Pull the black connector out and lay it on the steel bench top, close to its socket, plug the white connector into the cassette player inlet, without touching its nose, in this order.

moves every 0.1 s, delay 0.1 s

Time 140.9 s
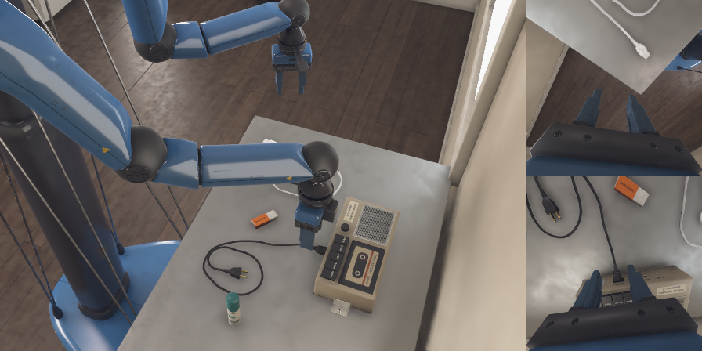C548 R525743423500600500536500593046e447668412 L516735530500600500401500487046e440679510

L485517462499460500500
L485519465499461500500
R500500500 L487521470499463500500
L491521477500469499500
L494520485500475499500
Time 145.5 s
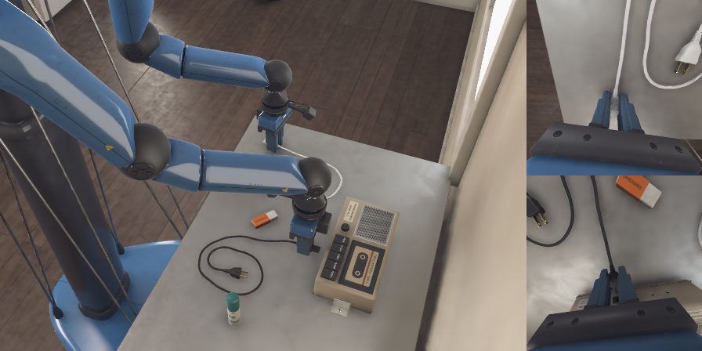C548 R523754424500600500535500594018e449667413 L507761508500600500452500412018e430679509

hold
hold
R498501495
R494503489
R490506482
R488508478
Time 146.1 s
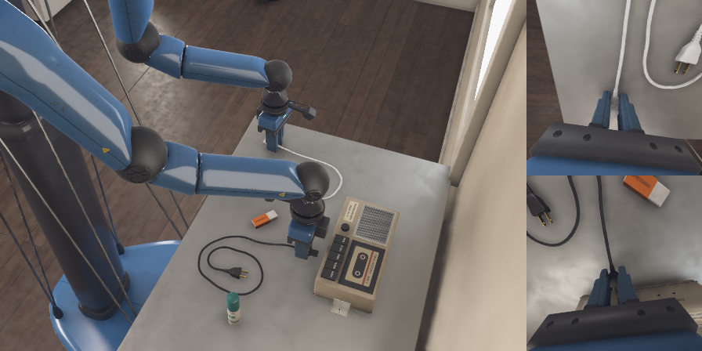C548 R521755420500600500535500594018e447668412 L507761508500600500452500412018e430679509

R491511483
R495514492
R498512498
R500508500
hold
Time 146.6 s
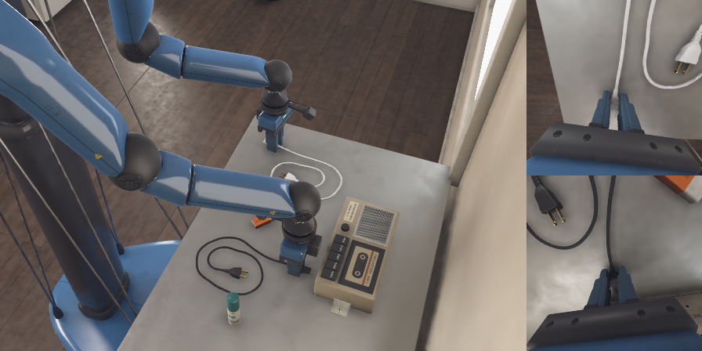C548 R518761414500600500535500594018e445669409 L507761508500600500452500412018e430679509

hold
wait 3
R500501500500500500524
R500499500
hold
hold
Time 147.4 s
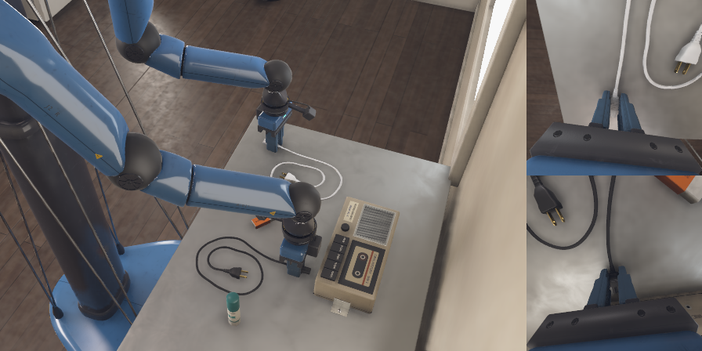C548 R518761414500600500535500594022e445669409 L507761508500600500452500412018e430679509

hold
hold
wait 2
R501494500 L500495500
R500486500 L501486499500503500500
R498475501 L503472495500515500500
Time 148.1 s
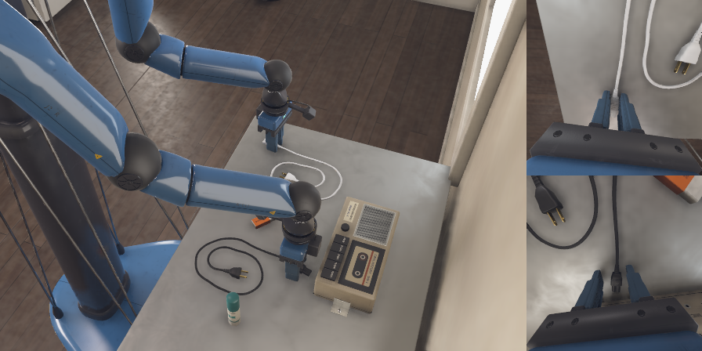C548 R518760414500600500535500594042e445669409 L507760508500600500452500412018e430679509

R496464501 L506460490500527500500
R495456501 L507452486500534500500
R493452500 L509449484500538500500
R490452493 L509451481500541501500
R488457484 L509455477500543501500
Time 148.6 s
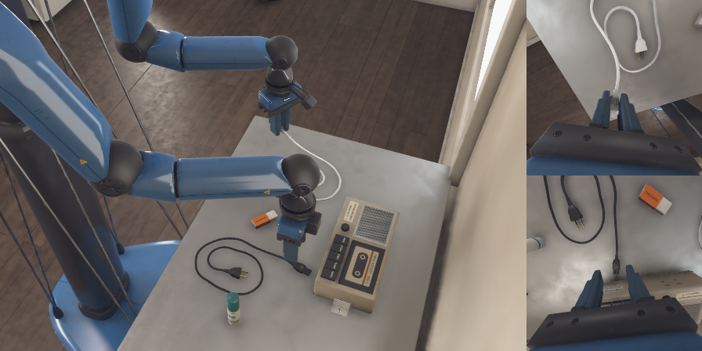C548 R516740415501600500535500594042e436673408 L510739502501600500416501446018e430679509

R485469471 L508463471500544501500
R482480460 L506471466500544501500
R481488454 L504478462500543500500
R480493452 L503485458499543500500
R481496451 L502492454499543501500
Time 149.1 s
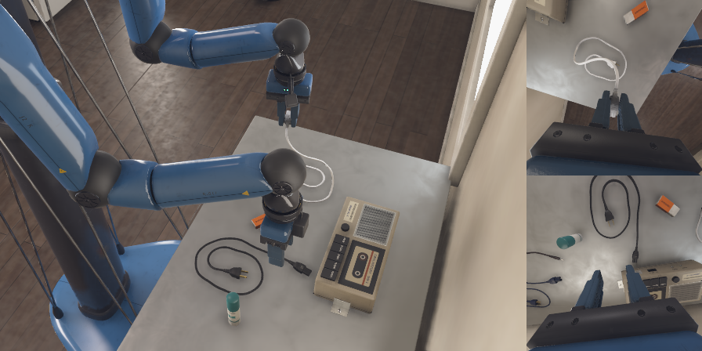C548 R507724398500600500535499594042e428676404 L514720486501600501403500525018e439679508

R481496452 L502497452500543500500
R482496454 L502503451500543500500
R483496457 L502508450499543500500
R485497463 L502515449499541500500
R488497470 L501523450499539500500
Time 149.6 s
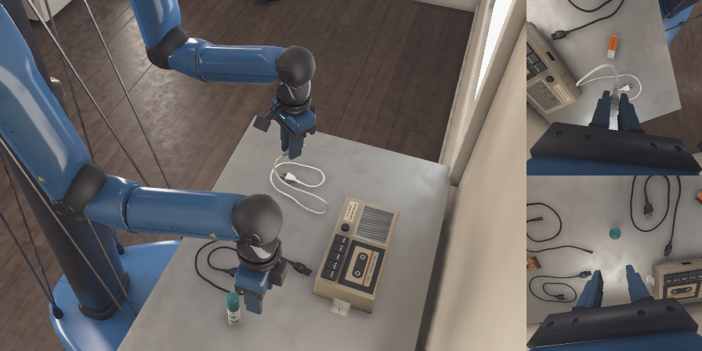C548 R497722373500600501535499594042e423676399 L515720460500600501453500588018e449678501

R492498480 L501531455499534500500
R496499489 L501536460499530500500
R498500496 L502540465499525500500
L502542468499522500500
R500500500 L503538473499518500500
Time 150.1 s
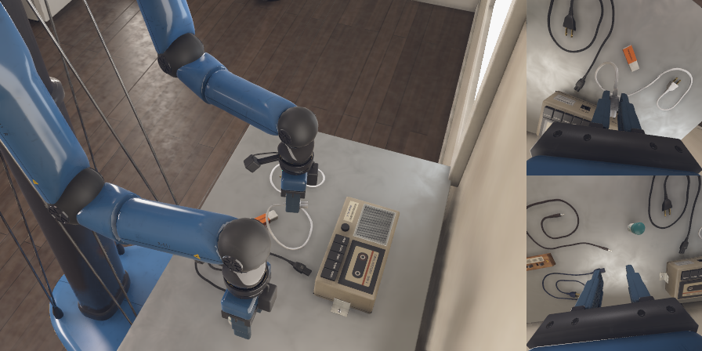C548 R493721363500600500535500594042e423676397 L516737436500600500514500599018e457674490

L506531478499514499500
L511523484499510499500
L515516490500506500500
L514509494
L511503497
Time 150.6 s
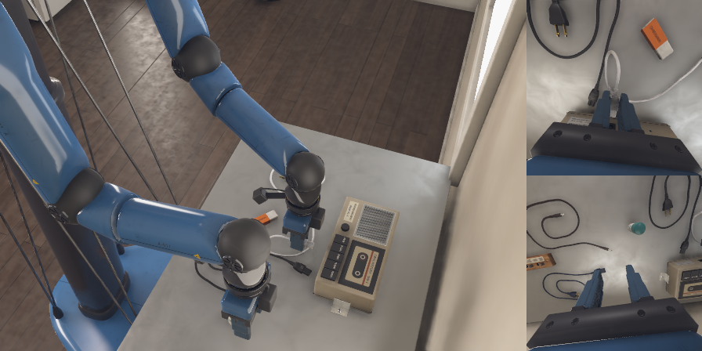C548 R493721363500600500535500594042e423676397 L520753425500600500538500592018e467668478

L506500499
hold
hold
hold
hold
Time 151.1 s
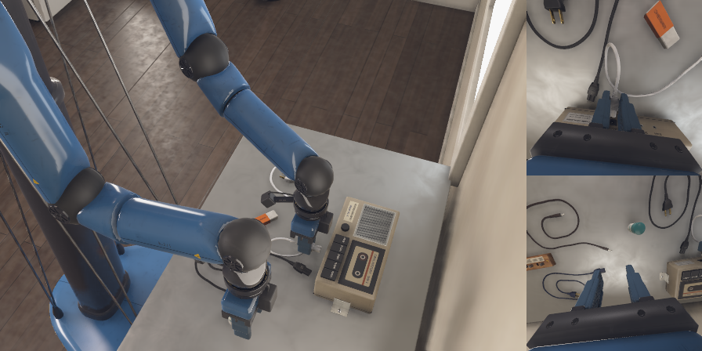C548 R494721363500600500535500594042e423676397 L523753424500600500538500592018e470666476

hold
hold
L502500499
L504500498500501500500
L505500498
L505500498
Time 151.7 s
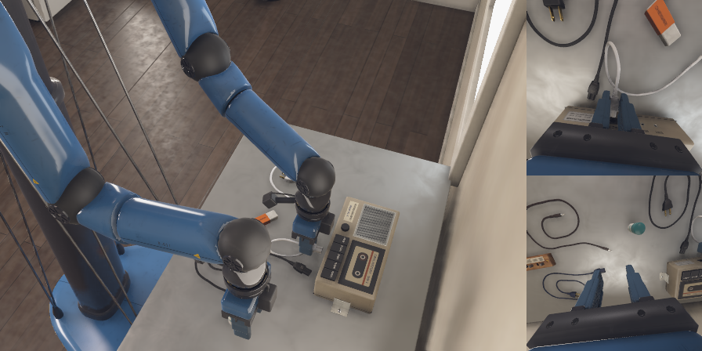C548 R494721363500600500535500594042e423676397 L524754423500600500539500592018e471665475

L504499498
L503499499
L503500499
L504500499
L504499498
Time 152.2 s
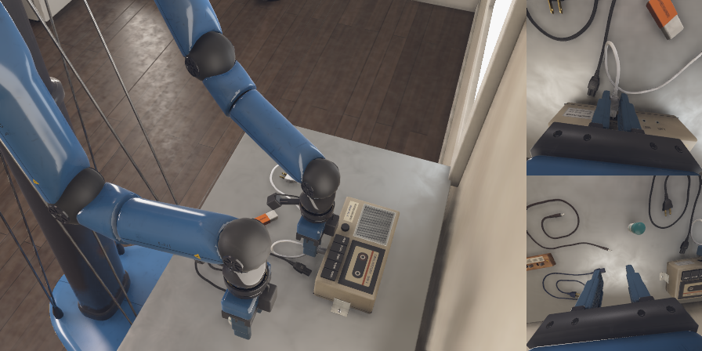C548 R494721363500600500535500594042e423676397 L527754422500600500539500592018e474663473

L503499499
L502499499
hold
hold
L503499498
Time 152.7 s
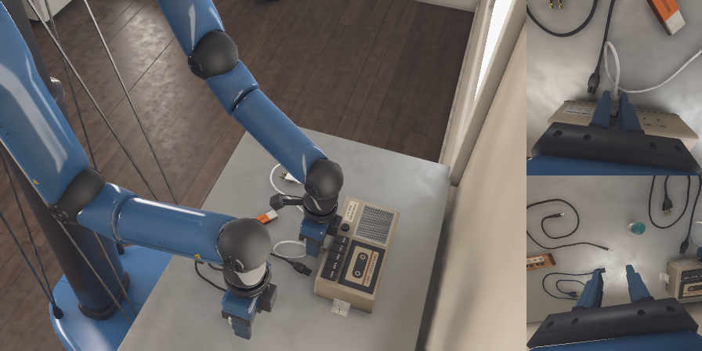C548 R494721363500600500535500594042e423676397 L528754422500600500539500592018e475662472

L506499497
L508499497
L509499496
L509499496
L511499495
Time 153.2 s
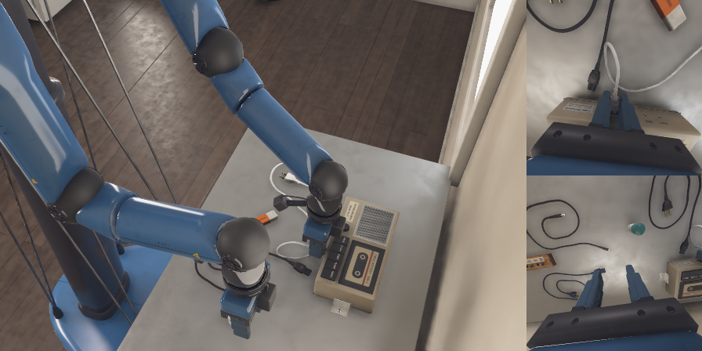C548 R493721363500600500535500594042e423676397 L529754421499600501539500592018e478659470

hold
L509499496499500498500
hold
hold
L502499498
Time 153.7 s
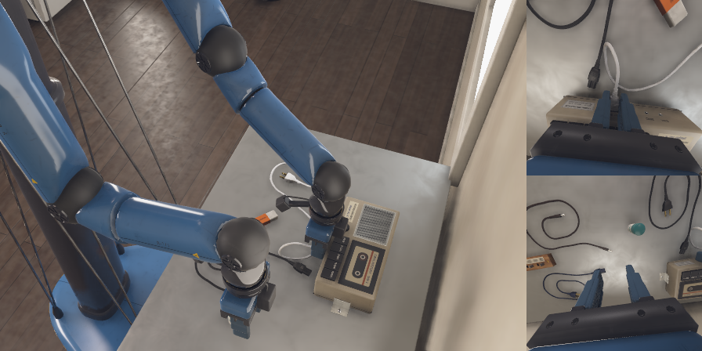C548 R493721363500600500535500594042e423676397 L530754421499600501539500592018e480657468

L498500500
hold
L498499500
L498499500
hold
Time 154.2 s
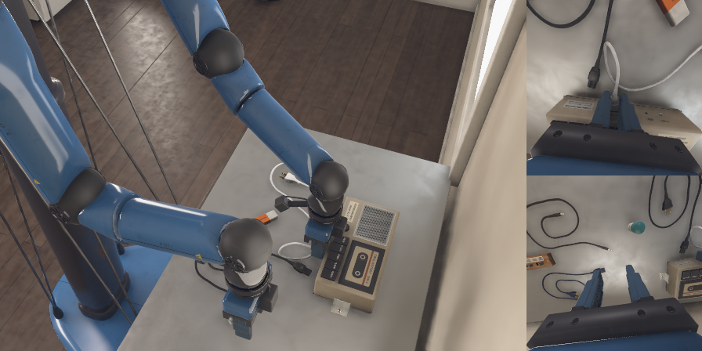C548 R494721363500600500535500594042e423676397 L530754421500600500539500592018e478660470

L499499500
hold
hold
hold
L499499500500500500528
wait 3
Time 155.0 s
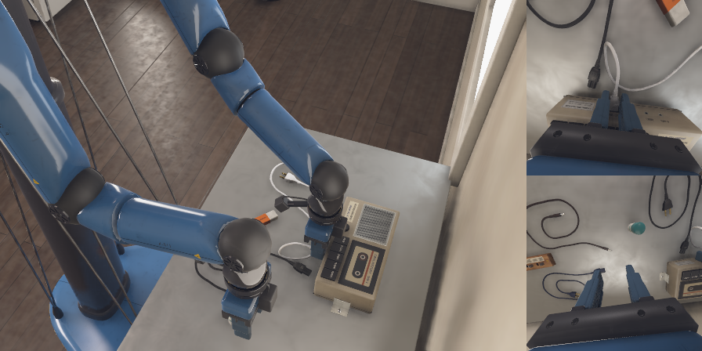C548 R494721363500600500535500594042e423676397 L530754421500600500539500592028e478659470

hold
hold
hold
L499496500
L497491501
L495482502
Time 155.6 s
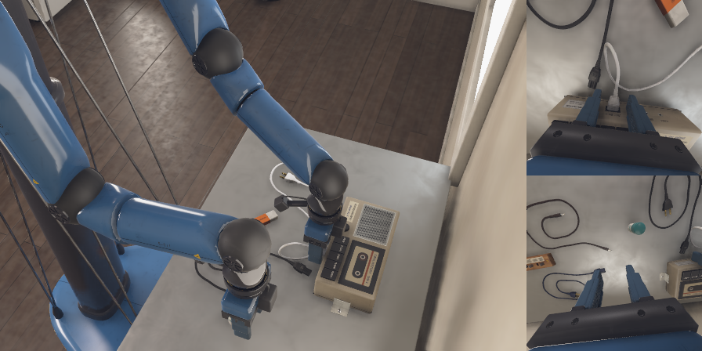C548 R494721363500600500535500594042e423676397 L530753421500600500539500592046e477660470

L493474503
L489469504
L485468506
L484471506
L487477505
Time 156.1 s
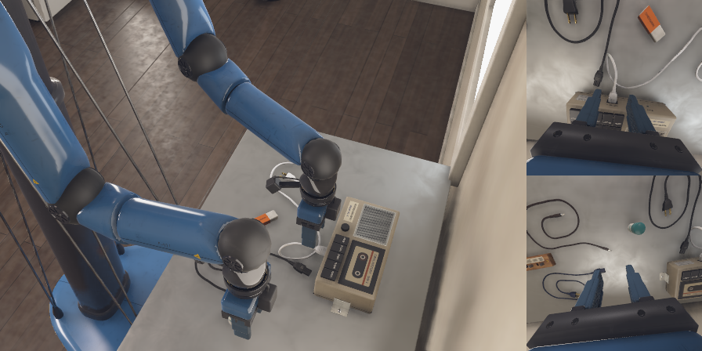C548 R494721363500600500535500594042e423676397 L525739423501600500539500592046e468667478

L491485503
L495491502
L497495501
hold
hold
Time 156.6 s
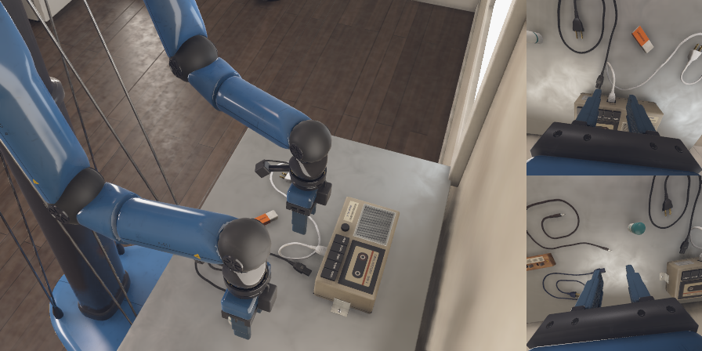C548 R494721363500600500535500594042e423676397 L521731424500600500539500592046e464670481

hold
hold
hold
hold
hold
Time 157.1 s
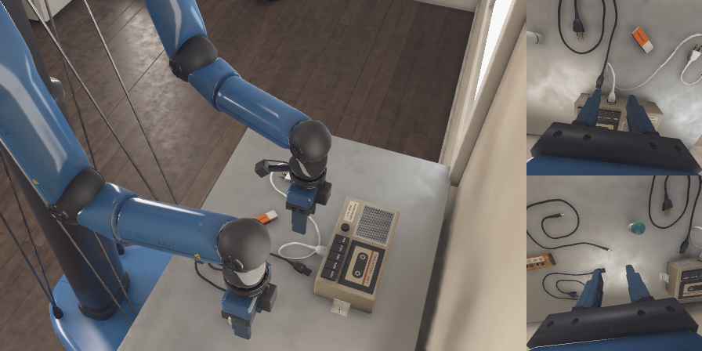C548 R494721363500600500535500594042e423676397 L521731424500600500539500592046e464670481

hold
hold
hold
hold
hold
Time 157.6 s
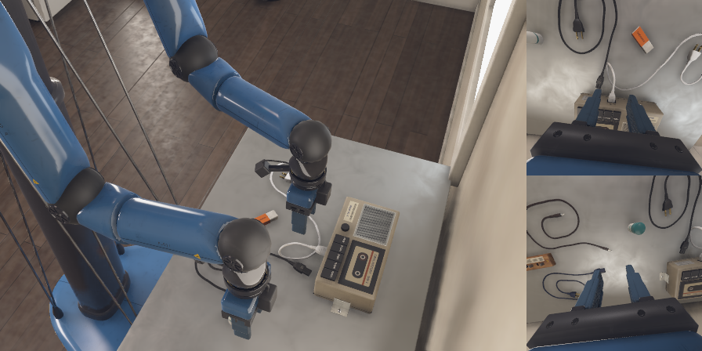C548 R494721363500600500535500594042e423676397 L521731424500600500539500592046e464670481

done
